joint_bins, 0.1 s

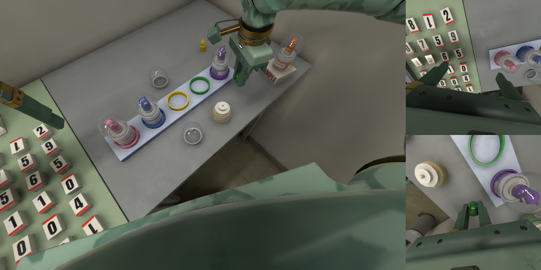R joints 109 51 -92 119 126 -108 8, 475 -212 861, 0 0 -100, 100 6 0, 20. L joints 104 63 -63 134 160 -139 127, 388 254 963, 1 0 -100, 1 -100 0, 110. Torso joints 186. Base. Camera 194 -17 1193, 38 -11 -92, -29 -96 0

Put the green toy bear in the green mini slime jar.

133 126 126 110 133 125 138 2 128 128 128 128 128 128 128 255 128 128 128 128
